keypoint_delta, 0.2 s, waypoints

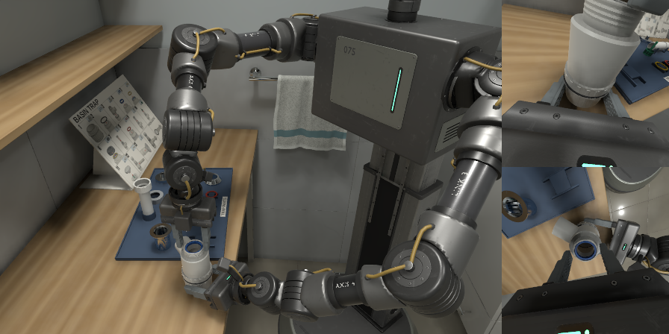R -142 590 600, 0 100 0, 99 0 -17, 52. L -138 711 598, -80 35 49, 52 0 85, 65. Base. Camera 729, -1 54 84, 100 2 0

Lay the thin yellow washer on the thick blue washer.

R500490500499500495501500505 L501500500495500492505500508 B500500500
